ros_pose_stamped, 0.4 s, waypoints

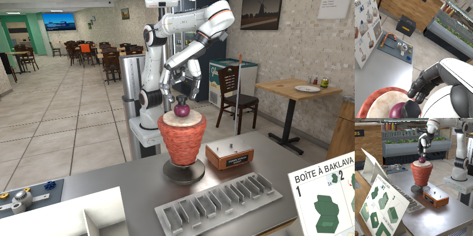R 539 -48 335, 2 0 -100, -38 -92 0, 51, tips 21 31 176, 33 103 178, 8 103 177, -14 59 84, -31 57 77. Camera 1181 -394 571, -82 41 -40, 46 88 -4
pose: {position: {x: 0.5388, y: -0.0483, z: 0.3349}, orientation: {x: 0.981, y: -0.194, z: 0.008, w: 0.000}}
gripper: {position: 0.0507}
thumb: {thumb_x: 0.0208, thumb_y: 0.0311, thumb_z: 0.1762}
index: {index_x: 0.0333, index_y: 0.1033, index_z: 0.1776}
middle: {middle_x: 0.0084, middle_y: 0.1028, middle_z: 0.1774}
ring: {ring_x: -0.0140, ring_y: 0.0586, ring_z: 0.0845}
little: {little_x: -0.0308, little_y: 0.0566, little_z: 0.0768}

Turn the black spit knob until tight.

pose: {position: {x: 0.5389, y: -0.0494, z: 0.3359}, orientation: {x: 1.000, y: -0.029, z: 0.006, w: 0.004}}
gripper: {position: 0.0500}
thumb: {thumb_x: 0.0212, thumb_y: 0.0312, thumb_z: 0.1761}
index: {index_x: 0.0337, index_y: 0.1028, index_z: 0.1776}
middle: {middle_x: 0.0094, middle_y: 0.1020, middle_z: 0.1776}
ring: {ring_x: -0.0139, ring_y: 0.0567, ring_z: 0.0928}
little: {little_x: -0.0303, little_y: 0.0553, little_z: 0.0836}
